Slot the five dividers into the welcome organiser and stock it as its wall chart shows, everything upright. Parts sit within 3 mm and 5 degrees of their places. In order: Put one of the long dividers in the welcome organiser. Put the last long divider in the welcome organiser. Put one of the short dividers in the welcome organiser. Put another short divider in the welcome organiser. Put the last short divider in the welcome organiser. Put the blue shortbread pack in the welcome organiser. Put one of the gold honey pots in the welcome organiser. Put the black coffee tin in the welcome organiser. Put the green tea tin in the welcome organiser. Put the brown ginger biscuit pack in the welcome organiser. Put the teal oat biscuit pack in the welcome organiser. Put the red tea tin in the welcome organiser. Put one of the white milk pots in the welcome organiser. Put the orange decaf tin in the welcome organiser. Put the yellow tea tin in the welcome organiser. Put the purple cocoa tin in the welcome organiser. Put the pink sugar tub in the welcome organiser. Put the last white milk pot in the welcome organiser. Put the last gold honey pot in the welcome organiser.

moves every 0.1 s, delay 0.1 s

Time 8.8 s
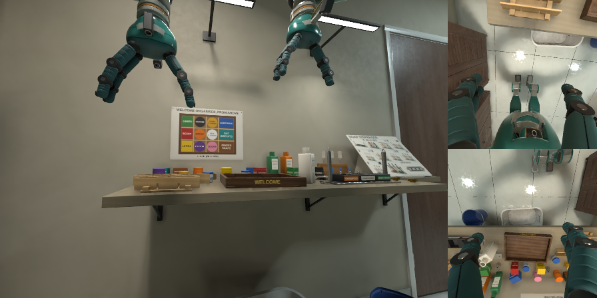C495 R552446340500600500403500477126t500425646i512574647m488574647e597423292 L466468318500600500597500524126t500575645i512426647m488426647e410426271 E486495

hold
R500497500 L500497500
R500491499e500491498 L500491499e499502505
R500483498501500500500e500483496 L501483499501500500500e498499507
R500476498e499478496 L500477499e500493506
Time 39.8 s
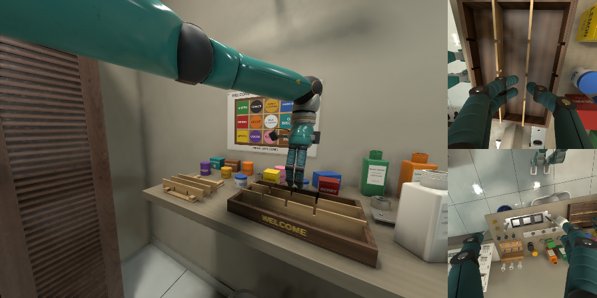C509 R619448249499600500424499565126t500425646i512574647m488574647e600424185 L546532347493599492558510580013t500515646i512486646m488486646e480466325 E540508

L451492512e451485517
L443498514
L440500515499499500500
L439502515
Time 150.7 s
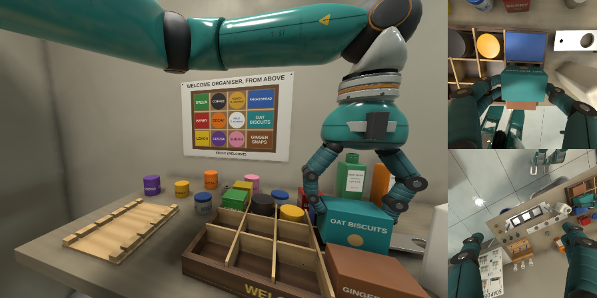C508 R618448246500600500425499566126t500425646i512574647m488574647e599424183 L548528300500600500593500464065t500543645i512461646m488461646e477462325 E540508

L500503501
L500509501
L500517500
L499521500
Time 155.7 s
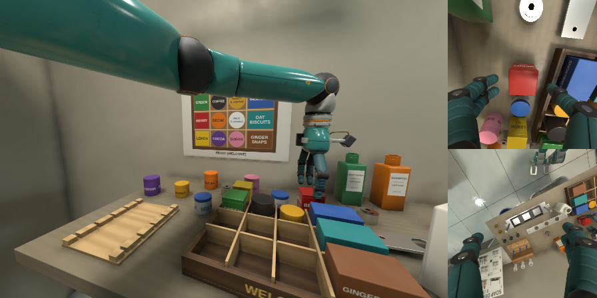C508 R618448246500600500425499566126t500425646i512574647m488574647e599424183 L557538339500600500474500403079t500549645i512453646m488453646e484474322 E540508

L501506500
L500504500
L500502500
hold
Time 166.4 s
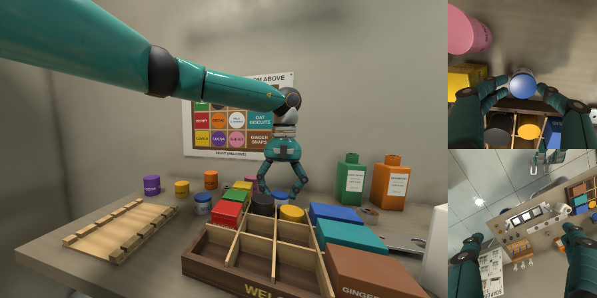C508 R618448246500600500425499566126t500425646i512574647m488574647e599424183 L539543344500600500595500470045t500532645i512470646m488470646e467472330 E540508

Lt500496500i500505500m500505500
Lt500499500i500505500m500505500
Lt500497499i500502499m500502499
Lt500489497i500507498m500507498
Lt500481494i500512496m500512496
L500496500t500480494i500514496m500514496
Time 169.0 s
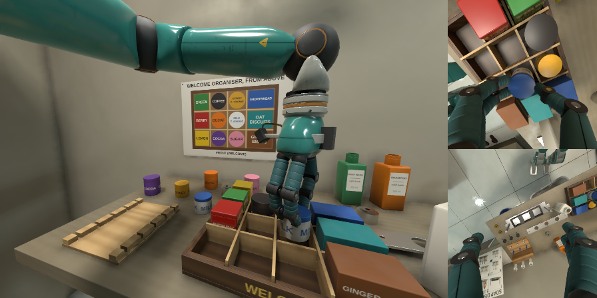C508 R618448246499600500425499566126t500425646i512574647m488574647e599424183 L531534306499600500577501563037t500528645i512474646m488474646e462461330 E540508

L500508500
L499510500
L500509500
L500506500
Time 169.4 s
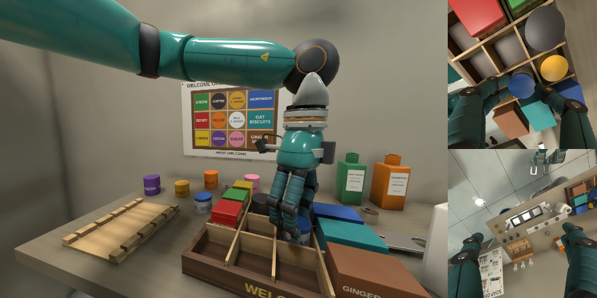C508 R618448246500600500425499566126t500425646i512574647m488574647e599424183 L531538306499600500578501563037t500528645i512474646m488474646e462463330 E540508

hold
hold
hold
Lt500490497i500508498m500507498
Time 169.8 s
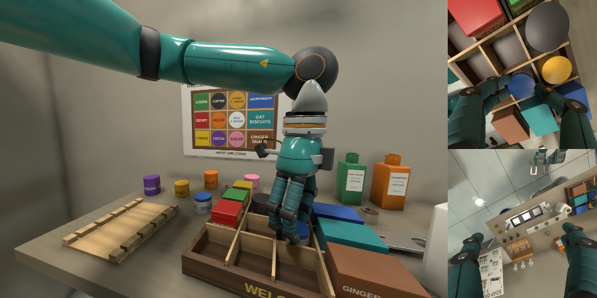C508 R618448246500600500425499566126t500425646i512574647m488574647e599424183 L531539306500600500578501563038t500529645i512473646m488474646e462464330 E540508

L500500500t500501500i500501500m500501500
Lt500502500i500498500m500499500
Lt500502500i500497500m500497500
Lt500503500i500496500m500496500
Lt500507500i500493500m500492500
Lt500506500i500493500
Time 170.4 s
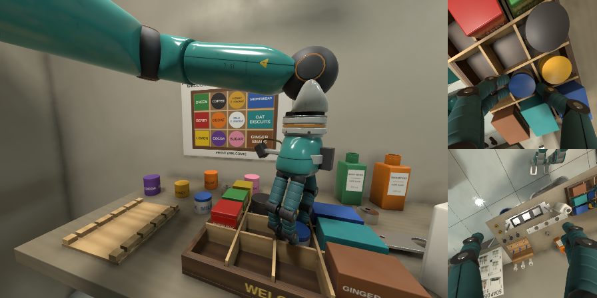C508 R618448246500600500425499566126t500425646i512574647m488574647e599424183 L531539306500600500578500563046t500533645i512469646m488470646e462464330 E540508

hold
hold
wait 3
L500494500
L500487501
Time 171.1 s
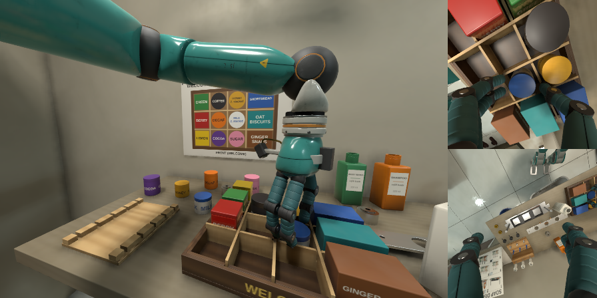C508 R618448246500600500425499566126t500425646i512574647m488574647e599424183 L531539306500600500578501563055t500537645i512464646m488465646e462463330 E540508

L498477504500498500500
L494470510500495500500
L489472520500490500500
L483480530500485500500
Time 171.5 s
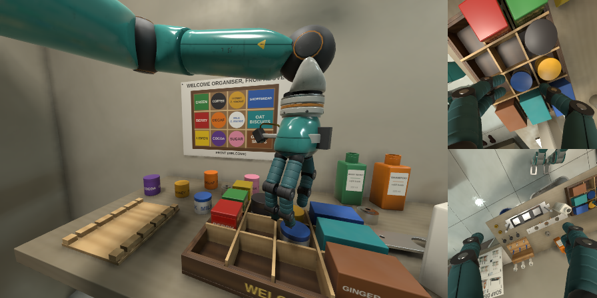C508 R618448246499600500425499566126t500425646i512574647m488574647e599424183 L530530308500600500575500566055t500537645i512464646m488465646e459459330 E540508

L477490539500480500500e471492501
L474497547500477500500
L472500551500475500500
L470502552500475501500
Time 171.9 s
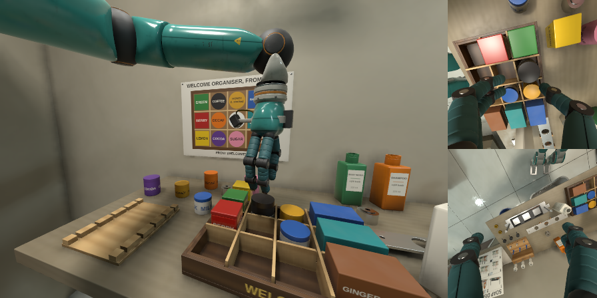C508 R618448246500600500425499566126t500425646i512574647m488574647e599424183 L520525327500600500551500586055t500537645i512464646m488465646e444456331 E540508

L471501552501475501500
L471501552501474500500
L471501551501474500500
L471501551501474500500
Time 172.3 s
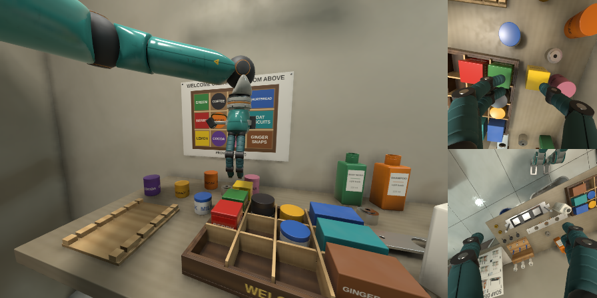C508 R618448246499600500425499566126t500425646i512574647m488574647e599424183 L508525349500600500515500599055t500537645i512464646m488465646e435458330 E540508

L471502551501475500500e493501499
L472501550501476500500e498501500
L476500544501478500500
L480502536500482500500
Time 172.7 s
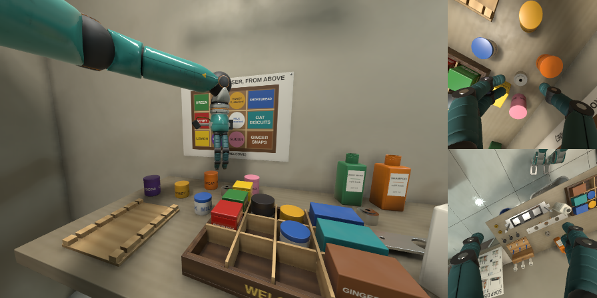C508 R618448246500600500425499566126t500425646i512574647m488574647e599424183 L496526371500600500478500598055t500537645i512464646m488465646e433459330 E540508

L487501525501488500500
L492500514501493500500
L496500506
L499500502500499501500
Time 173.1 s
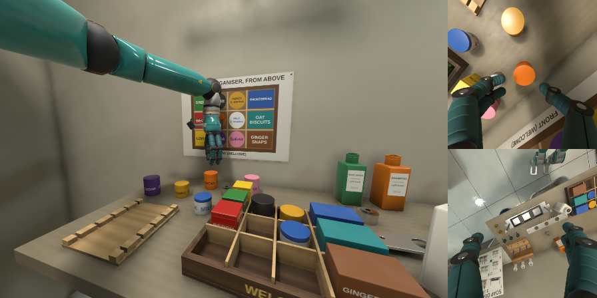C508 R618448246500600500425499566126t500425646i512574647m488574647e599424183 L490526380500600500462500593055t500537645i512464646m488465646e434460331 E540508

hold
hold
hold
hold
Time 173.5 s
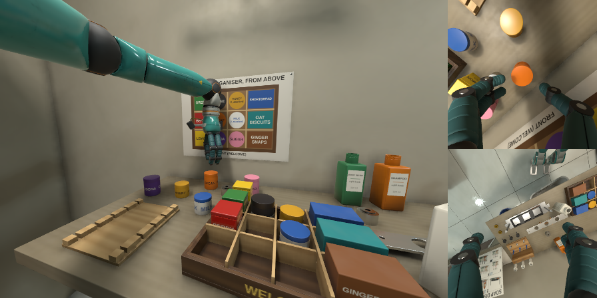C508 R618448246500600500425499566126t500425646i512574647m488574647e599424183 L490527381499600500462500593055t500537645i512464646m488465646e435461331 E540508

L500510499t500504500i500496500m500495500
L501521499
L501525499
L500521500
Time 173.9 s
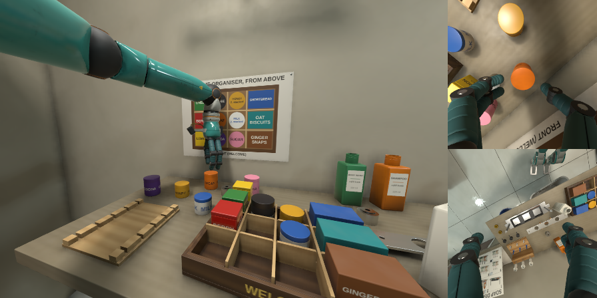C508 R618448246499600500425499566126t500425646i512574647m488574647e599424183 L491533380499600500462500593062t500540645i512461646m488461646e436463331 E540508

L499516500
L500511500
L500506500
L500504500
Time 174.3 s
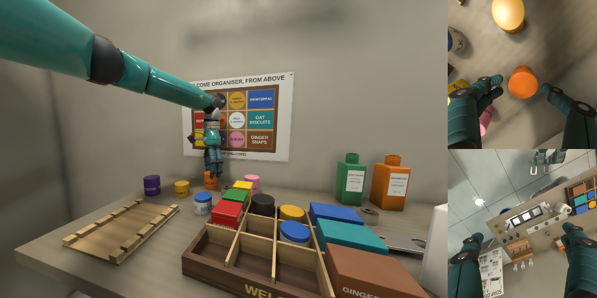C508 R618448246500600500425499566126t500425646i512574647m488574647e599424183 L491538380499600500462500593063t500540645i512461646m488460646e436465332 E540508

hold
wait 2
Lt500495500i500505500m500505500
hold
Li500505500
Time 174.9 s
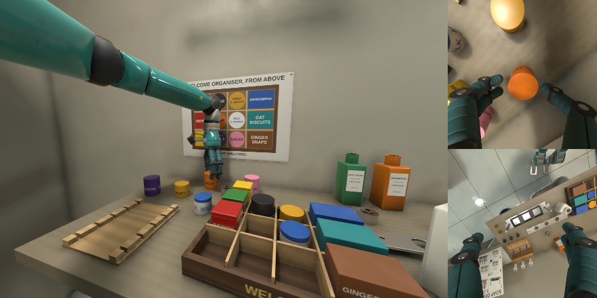C508 R618448246500600500425499566126t500425646i512574647m488574647e599424183 L491539380499600500462500593059t500538645i512462646m488462646e436466332 E540508

Lt500495500i500505500m500505500
Li500505500m500505500
Lt500496500i500505500m500505500
Lt500496500i500505500m500505500
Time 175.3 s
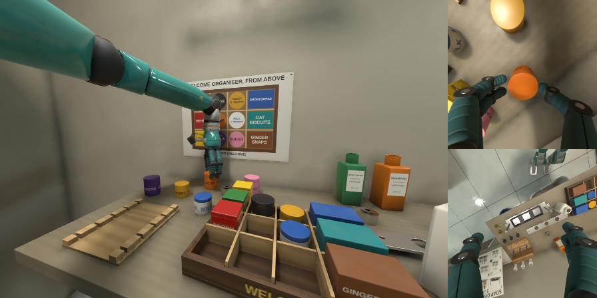C508 R618448246500600500425499566126t500425646i512574647m488574647e599424183 L491539380499600500462500593049t500533645i512468646m488467646e436466332 E540508

Lt500496500i500505500m500505500
Lt500501500i500500501m500505500
Lt500497500i500502500m500502500
Lt500489498i500508498m500507499
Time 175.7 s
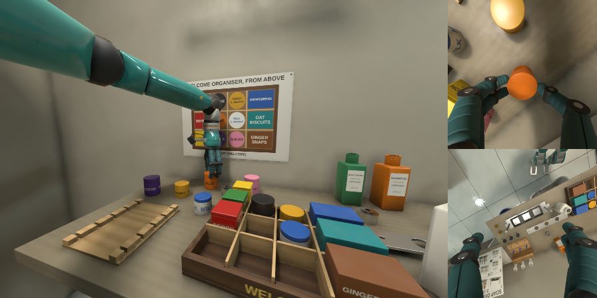C508 R618448246500600500425499566126t500425646i512574647m488574647e599424183 L491539380499600500462500593043t500531645i512471647m488471647e436466332 E540508

Lt500481495i500514496m500512497
L500498500t500480494i500515496m500514496
L500495500t500480494i500516496m500516496
L501488498
L502482494
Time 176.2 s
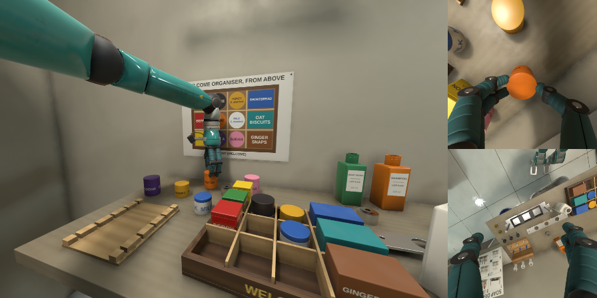C508 R618448246500600500425499566126t500425646i512574647m488574647e599424183 L491537380499600500462500593041t500530645i512472646m488472646e435465332 E540508

L505476486
L510474475500501500500
L515474463500502500500
L519476453500502500500
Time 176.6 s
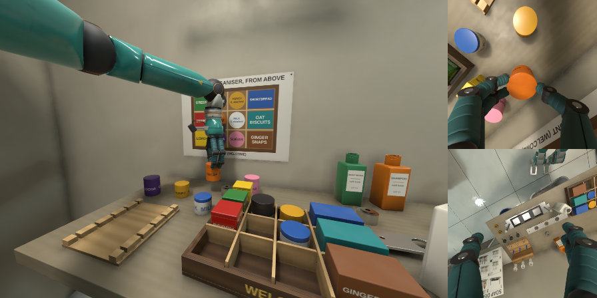C508 R618448246499600500425499566126t500425646i512574647m488574647e599424183 L495526370500600501464499593041t500530645i512472646m488472646e432459330 E540508

L522481446500502500500e496484496
L522488444499502500500e500486497
L522494443499502500500
L522497443499503500500
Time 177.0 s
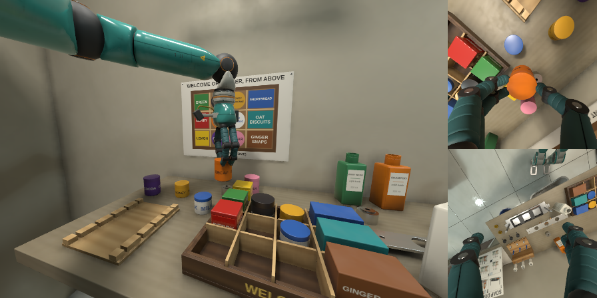C508 R618448246499600500425499566126t500425646i512574647m488574647e599424183 L504520346500600501466499594041t500530645i512472646m488472646e431453329 E540508

L523499444499503500500
L523500444499502500500
L521500448499502500500
L518500455499502500500
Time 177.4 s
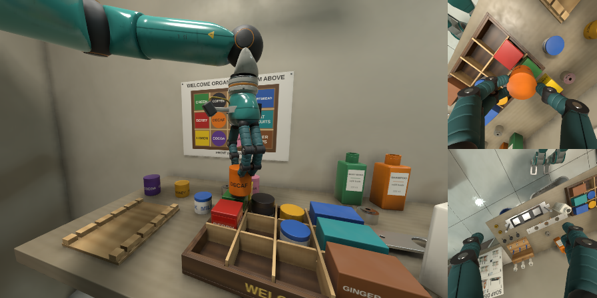C508 R618447246500600500425499566126t500425646i512574647m488574647e599424183 L513520322500600501470499595041t500530645i512472646m488472646e439452330 E540508

L513500466e519494499
L508500478500501499500e511496499
L504500489e506499499
L501501496499500500500
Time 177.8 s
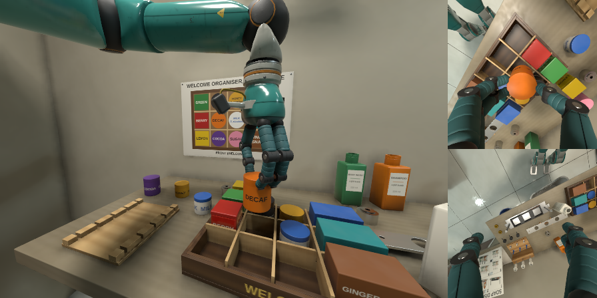C508 R618448246500600500425499566126t500425646i512574647m488574647e599424183 L517520312500600501471499596041t500530645i512472646m488472646e444450329 E540508

L501500499
hold
hold
hold
L501510501500501500500
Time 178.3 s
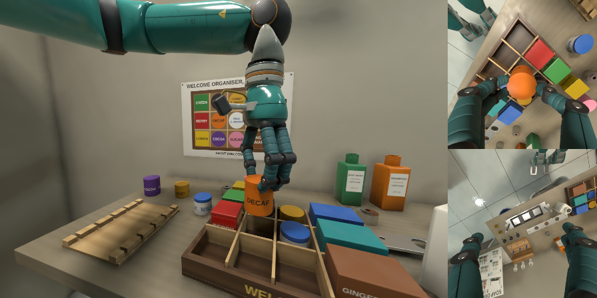C508 R618448246499600500425499566126t500425646i512574647m488574647e599424183 L517521311500600500471500596041t500530645i512472646m488472646e445451329 E540508

L502522501
L502531500
L501533501
L500526500
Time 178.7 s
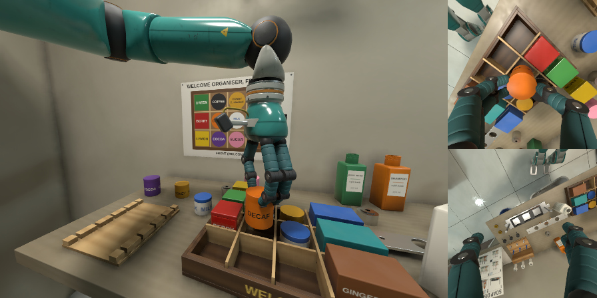C508 R618448246500600500425499566126t500425646i512574647m488574647e599424183 L518530312500600500472500596041t500530645i512472646m488472646e447457331 E540508

L499516500
L500508500
L500506500
hold
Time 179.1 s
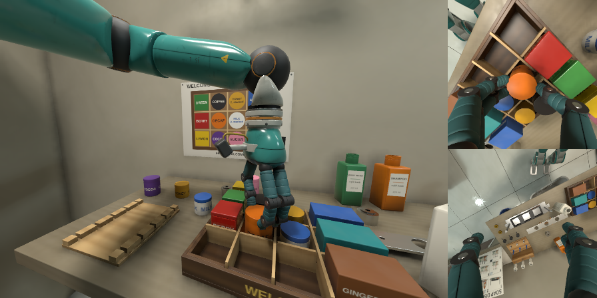C508 R618448246500600500425499566126t500425646i512574647m488574647e599424183 L518537312500600500472500596041t500530645i512472646m488472646e448459331 E540508

hold
Lt500485496i500512498m500512497
Lt500495499i500504499m500504499
Lt500501500i500499500m500499500
Lt500502500i500498500m500498500
L500501500t500503500i500497500m500497500
Lt500504500i500496500m500496500
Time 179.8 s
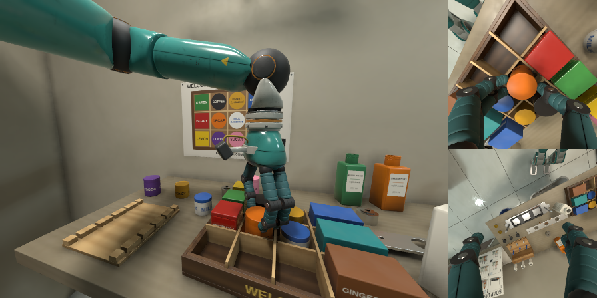C508 R618448246499600500425499566126t500425646i512574647m488574647e599424183 L518537312500600500472500596046t500532645i512469647m488470646e448460331 E540508

Lt500506500i500494500m500494500
Lt500504500i500496500
Lt500502500m500497500
hold
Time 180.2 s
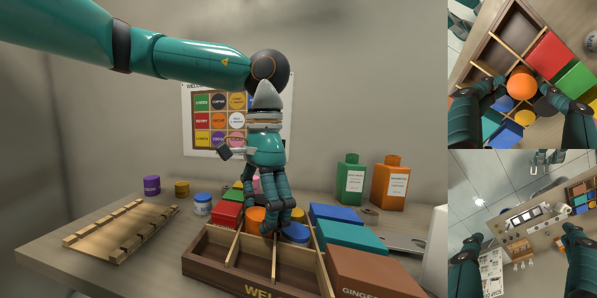C508 R618448246500600500425499566126t500425646i512574647m488574647e599424183 L518537312500600500472500596056t500537645i512465647m488464646e448460331 E540508

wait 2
L500494500
L500486500
L500479502500503500500
L499478505500508500500
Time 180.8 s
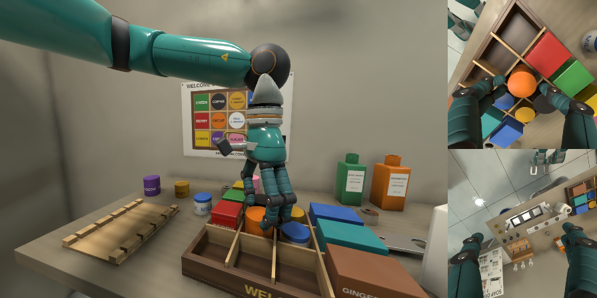C508 R618448246500600500425499566126t500425646i512574647m488574647e599424183 L518535312500600500472500596056t500537645i512465647m488464646e447458331 E540508

L499484511500517500500e495491498
L499493518500528500500e494497500
L499498525500539500500e494502501
L499500530500546500500
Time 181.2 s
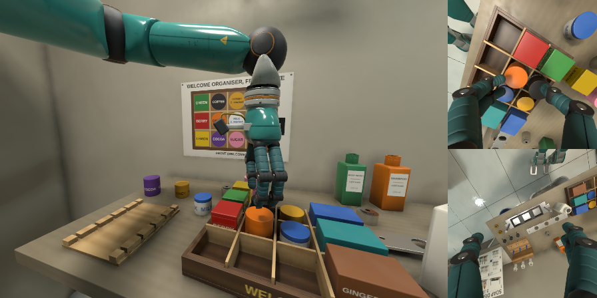C508 R618448246499600500425499566126t500425646i512574647m488574647e599425183 L517528318500600500504500600056t500537645i512465647m488464646e444456331 E540508

L499499532500550500500
L498500533500552501500
L498500533500553500500
L498500533500553500500
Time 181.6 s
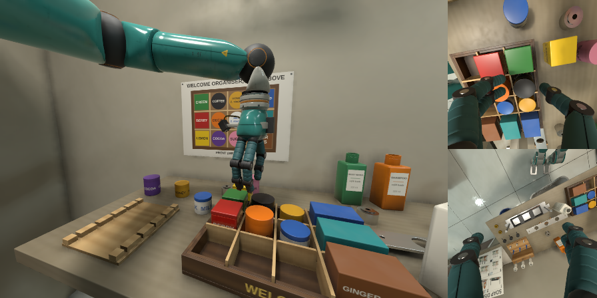C508 R618448246500600500425499566126t500425646i512574647m488574647e599424183 L517527331500600500570500571056t500537645i512465647m488464646e443458331 E540508

L498501533500552500500e500503500
L498500532500552500500
L499499528501547500500
L499501523500539500500
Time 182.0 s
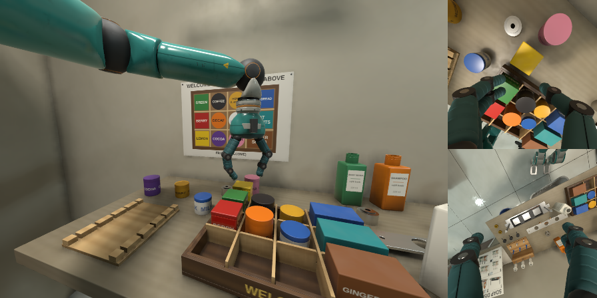C508 R618448246500600500425499566126t500425646i512574647m488574647e599424183 L516527345500600500600500503056t500537645i512465647m488464646e443461331 E540508

L499500517500527500500
L499500511500517500500
L500500505501508500500
hold
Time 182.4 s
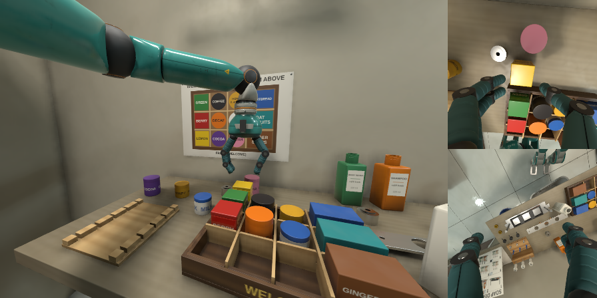C508 R618448246500600500425499566126t500425646i512574647m488574647e599424183 L516528352500600500595500468056t500537645i512465647m488464646e444462332 E540508

hold
hold
L499510499500501499500t500504500i500495500m500495500
L499521499
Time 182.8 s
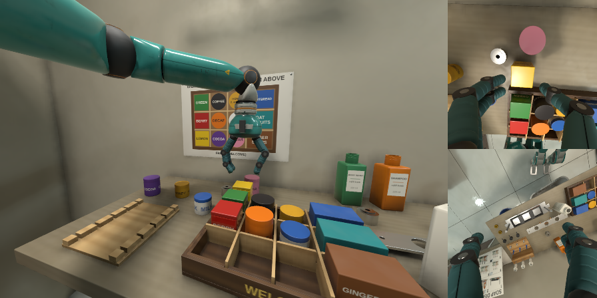C508 R618448246500600500425499566126t500425646i512574647m488574647e599424183 L516528352500600501595500467056t500537645i512465647m488464646e444463332 E540508

L498526500499501500500
L500523500
L500517500
L500511500
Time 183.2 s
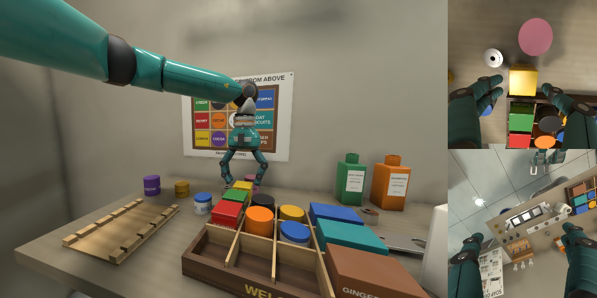C508 R618448246500600500425499566126t500425646i512574647m488574647e599424183 L516538352500600500594500466064t500541645i512460647m488460646e444467332 E540508

L500506500
L500504500
L500502500
hold
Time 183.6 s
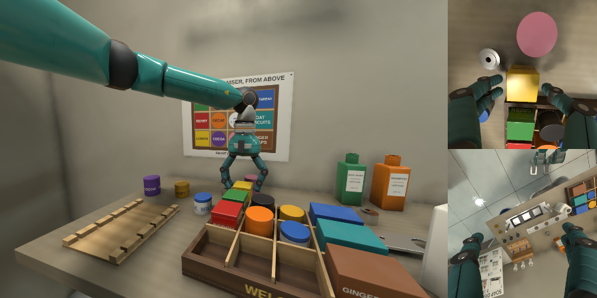C508 R618448246500600500425499566126t500425646i512574647m488574647e599424183 L516541352500600500594500466064t500541645i512460647m488460646e444468332 E540508

hold
Lt500496500i500504500m500504500
Lt500495500i500505500m500505500
Li500505500m500505500
Lt500495500i500505500m500505500
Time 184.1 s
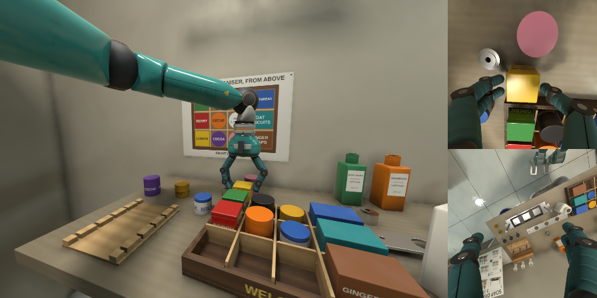C508 R618448246500600500425499566126t500425646i512574647m488574647e599424183 L516541352500600500594500466056t500537645i512464647m488464646e444468332 E540508

Lt500495500i500505500m500505500
Li500505500m500505500
Lt500496500i500505500m500505500
Lt500501500i500501500m500505500
Lt500496499i500503499m500503499
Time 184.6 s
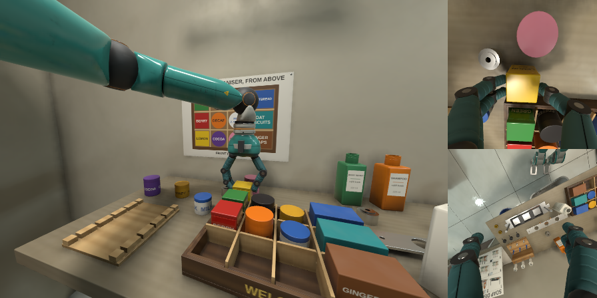C508 R618448246500600500425499566126t500425646i512574647m488574647e599424183 L516541352500600500594500466048t500534645i512468647m488469647e444468332 E540508

Lt500488497i500508498m500508498
Lt500480495i500514497m500512497
Lt500479495i500514497m500514497
L500499500i500515497m500515497
L500493500i500516497
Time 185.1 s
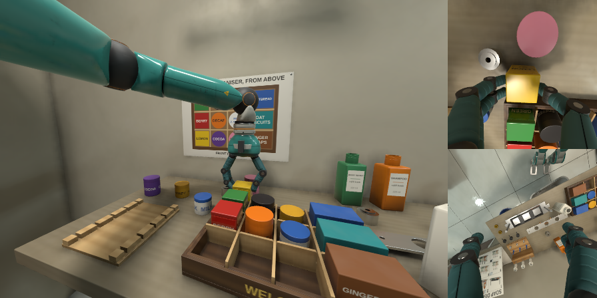C508 R618448246500600500425499566126t500425646i512574647m488574647e599424183 L516541352500600500594500466045t500531645i512469646m488469646e444468332 E540508

L500484499i500516496
L499471496m500516496
L497460491
L493455480e487475496
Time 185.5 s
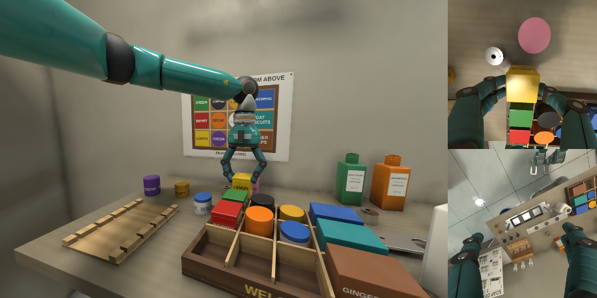C508 R618448246500600500425499566126t500425646i512574647m488574647e599424183 L515529350501600500594499466045t500531645i512469646m488469646e442463332 E540508

L488458467500501500500e482476495
L484468454e477480494
L481479444e476484493
L478494439499501501500
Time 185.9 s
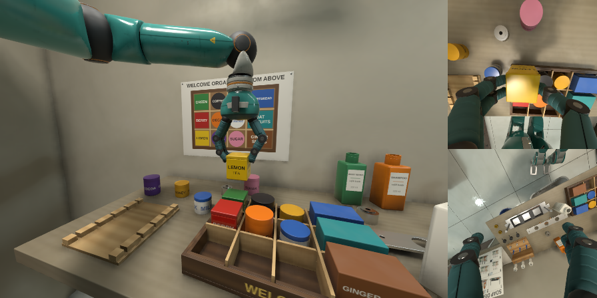C508 R618448246499600500425499566126t500425646i512574647m488574647e599424183 L510515335501600501594499465045t500531645i512469646m488470646e436455330 E540508

L478504439
L480514444499501500500
L484516453
L489514467
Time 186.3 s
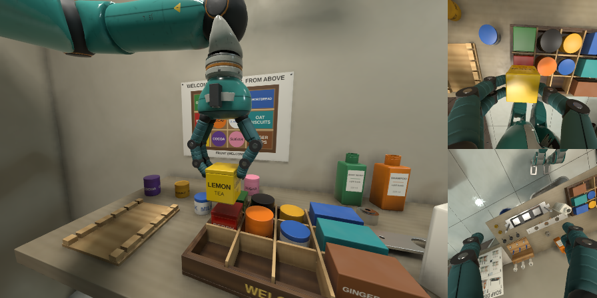C508 R618448246499600500425499566126t500425646i512574647m488574647e599424183 L500519308501600501593499464044t500531645i512469646m488470646e427453328 E540508

L493509479
L497505490
hold
L500500500
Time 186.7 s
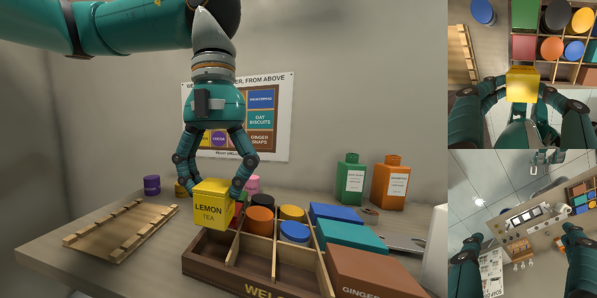C508 R618448246500600500425499566126t500425646i512574647m488574647e599424183 L498522303501600500593499464045t500531645i512469646m488470646e428454328 E540508

hold
L500501500
L500511500e501502501
L500522500e504505502
L500530500
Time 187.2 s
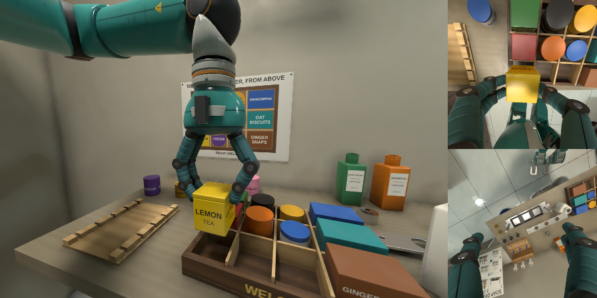C508 R618448246500600500425499566126t500425646i512574647m488574647e599424183 L498525303501600500593499464044t500531645i512469646m488470646e428454328 E540508

L500533500
L500527500
L500516500500500500500
L500509500
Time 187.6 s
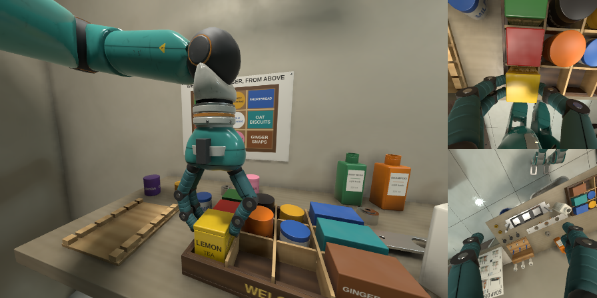C508 R618448246500600500425499566126t500425646i512574647m488574647e599424183 L498537303500600499593499464044t500531645i512469646m488470646e430460330 E540508

L500506500
hold
hold
hold
